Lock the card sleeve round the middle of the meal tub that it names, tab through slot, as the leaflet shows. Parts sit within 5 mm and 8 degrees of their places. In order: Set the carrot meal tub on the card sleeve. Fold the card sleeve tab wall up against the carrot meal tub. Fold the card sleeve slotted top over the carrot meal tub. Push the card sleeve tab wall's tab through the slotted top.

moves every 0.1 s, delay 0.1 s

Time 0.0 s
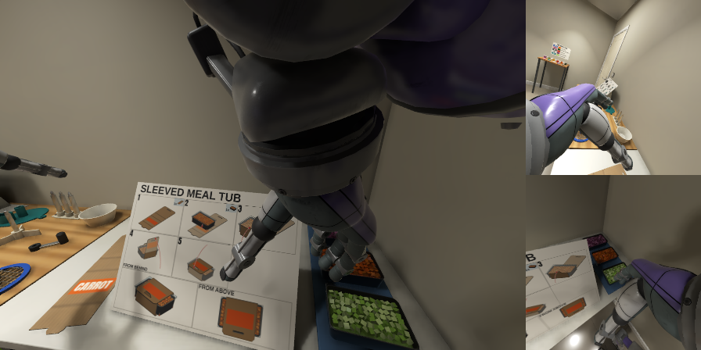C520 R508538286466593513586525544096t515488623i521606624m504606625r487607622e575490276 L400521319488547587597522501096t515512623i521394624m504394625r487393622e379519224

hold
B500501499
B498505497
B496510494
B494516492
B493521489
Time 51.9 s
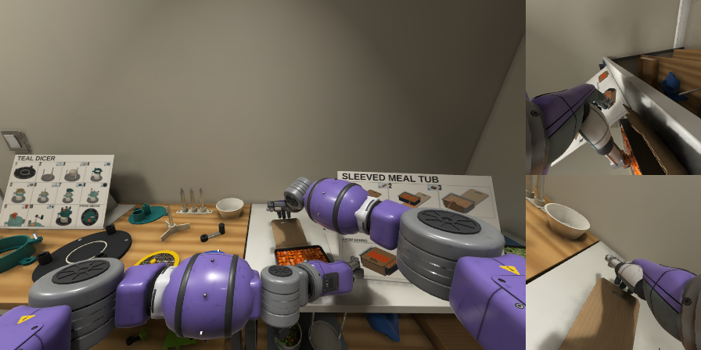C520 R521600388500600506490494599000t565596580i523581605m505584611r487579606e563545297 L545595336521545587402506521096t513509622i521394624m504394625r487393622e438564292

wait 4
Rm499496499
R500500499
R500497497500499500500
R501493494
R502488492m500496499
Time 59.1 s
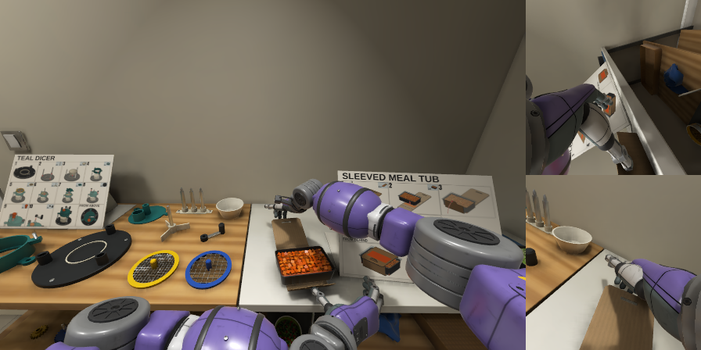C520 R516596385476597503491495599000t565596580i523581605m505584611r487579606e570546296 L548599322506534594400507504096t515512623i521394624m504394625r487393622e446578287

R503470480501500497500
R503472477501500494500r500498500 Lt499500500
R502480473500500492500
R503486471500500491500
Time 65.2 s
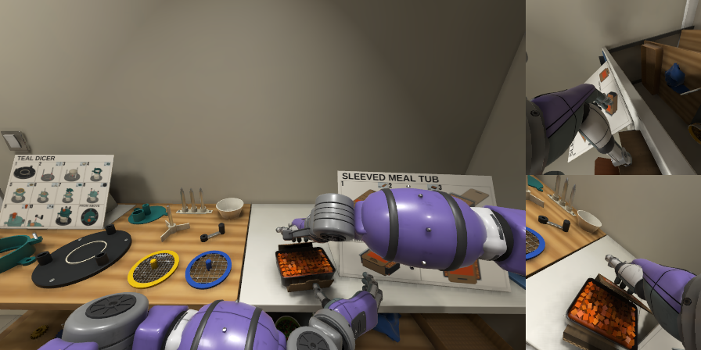C520 R527592345500600506490494599000t565596580i523581605m505584611r487578605e597536283 L548597323507534594400507505096t516508624i521394624m504394625r487393622e446577288

Rr500500501 Lt500500499
hold
Lt500499500
hold
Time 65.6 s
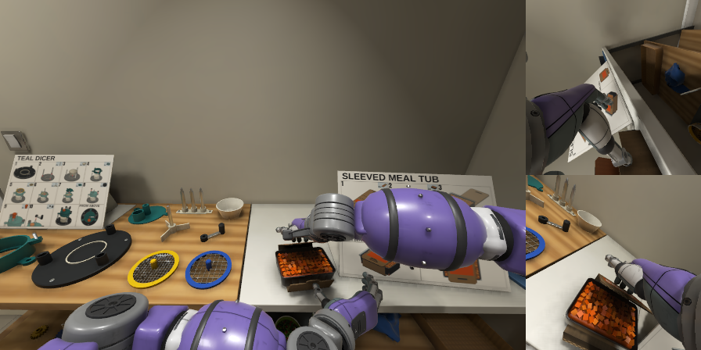C520 R527592345500600506490494599000t565596580i523581605m505584611r487578606e597536283 L547597323507534594400507505096t516508623i521394624m504394625r487393622e446577288

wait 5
Lt499499500
Rr500500499
hold
hold
hold
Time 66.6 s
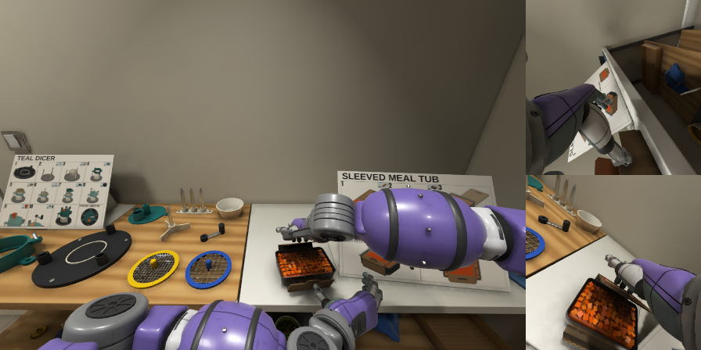C520 R527592345500600506490494599000t565596580i523581605m505584611r487579605e597536283 L548597323507534594400507505096t516508623i521394624m504394625r487393622e446577288

hold
hold
hold
Rr500499501
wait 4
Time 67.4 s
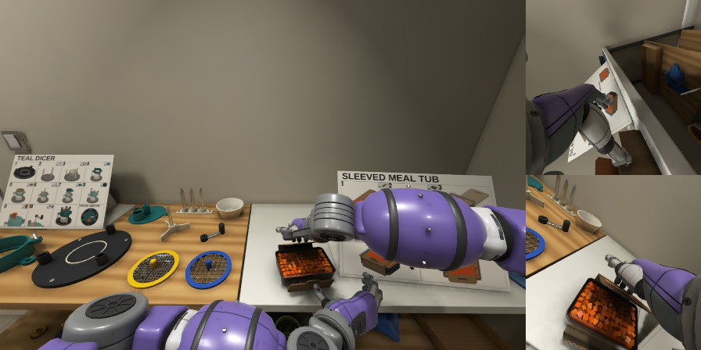C520 R527592345500600506490494599000t565596580i523581605m505584611r487578606e597536283 L547597323507534594400507505096t516508623i521394624m504394625r487393622e446577288

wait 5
Rr499500499
hold
hold
Rr500499500
hold
Rr501499500
hold
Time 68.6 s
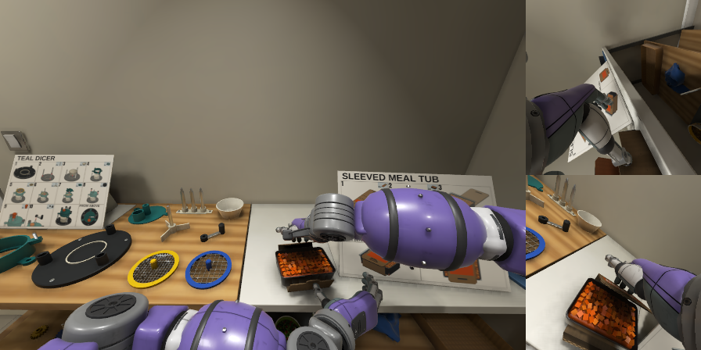C520 R527592345500600506490494599000t565596580i523581605m505584611r487578605e597536283 L547597323507534594400507505096t516508623i521394624m504394625r487393622e446577288

hold
Rr500500501
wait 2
Lt499499501
hold
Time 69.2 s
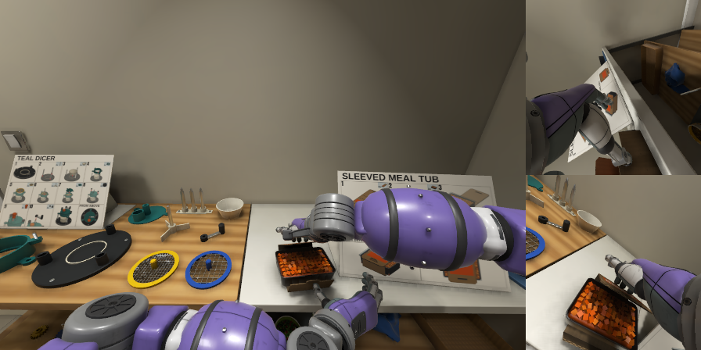C520 R527592345500600506490494599000t565596580i523581605m505584611r487579606e597536283 L547597323507534594400507505096t516508623i521394624m504394625r487393622e446577288

Rr501499500
hold
Lt499500499
Lt499501499
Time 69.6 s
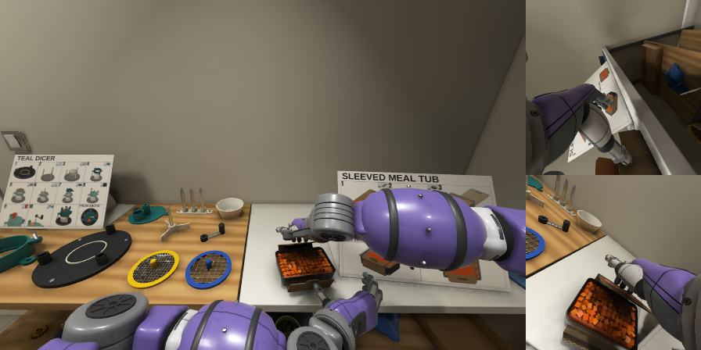C520 R527592345500600506490494599000t565596580i523581605m505584611r487578606e597536283 L547597323507534594400507505096t516507624i521394624m504394625r487393622e446577288

hold
Rr499499499
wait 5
Rr500501500
hold
hold
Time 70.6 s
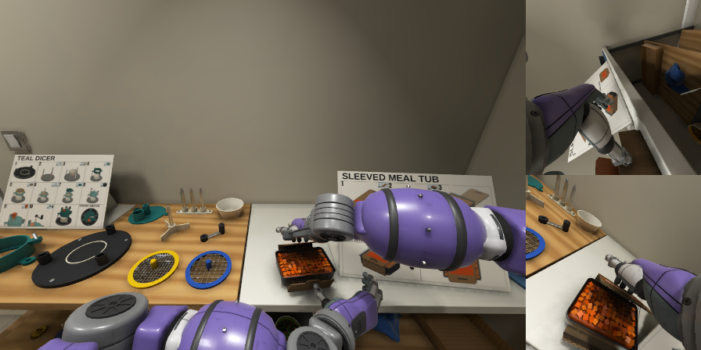C520 R527592345500600506490494599000t565596580i523581605m505584611r487578605e597536283 L548597323507534594400507505096t516508623i521394624m504394625r487393622e446577288

Rr500500501
hold
R500500498
R500501494r500499500 L499499501
